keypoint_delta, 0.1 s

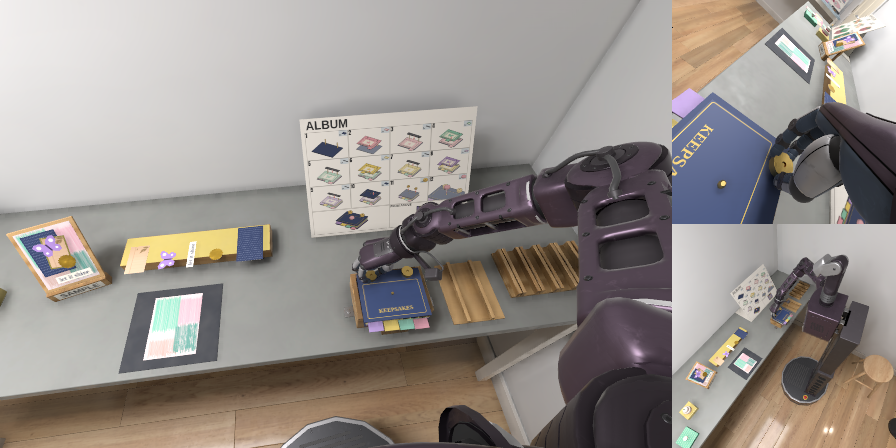R 77 647 328, 0 100 0, -100 0 -2, 12, tips 3 27 103, 20 49 103, 2 55 105, -8 34 48, -18 34 43. Base. Camera 1575, 0 81 59, 100 0 0

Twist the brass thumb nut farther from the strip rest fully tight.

R499500500488499500512499501t505509497i499498499m501495498r500500500l500500500 B500500500
